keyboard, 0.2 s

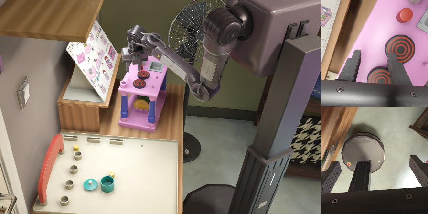R 405 775 1620, 0 100 0, 85 0 53, 110. L -58 949 1433, -6 96 28, 97 -1 23, 42. Base. Camera 1995, 4 63 77, 100 -7 0

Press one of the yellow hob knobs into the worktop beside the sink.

L> a23 f1 s43 q6
